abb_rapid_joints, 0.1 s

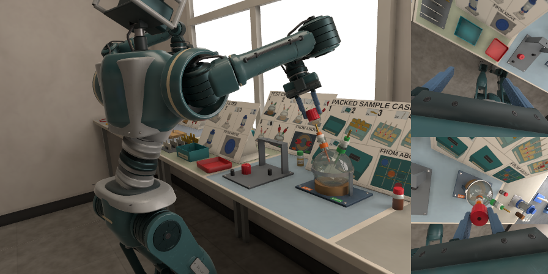R joints 112 39 -112 95 -85 103 -153, 474 -277 254, -7 -41 -91, 41 -84 35, 36. L joints 134 59 -104 114 120 -103 59, 359 258 379, 0 0 -100, 7 -100 0, 110. Torso joints 418. Base. Camera -470 -842 448, 63 74 -23, 75 -66 -9
T_ROB_R: MoveAbsJ [112.5,39.0,-112.3,94.5,-85.4,102.9,-153.0], vmax, fine, tool0;
T_ROB_R: g_MoveTo 35.6;
T_ROB_L: MoveAbsJ [133.7,59.4,-104.0,113.9,119.6,-103.1,59.5], vmax, fine, tool0;
T_ROB_L: g_MoveTo 110.0;
Set_torso [417.9];
Set_base [0.0,0.0,0.0];

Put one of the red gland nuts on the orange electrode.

T_ROB_R: MoveAbsJ [113.1,38.9,-113.7,94.5,-84.7,101.8,-154.9], vmax, fine, tool0;
T_ROB_R: g_MoveTo 0.3;
Set_base [-0.1,-0.1,0.0];
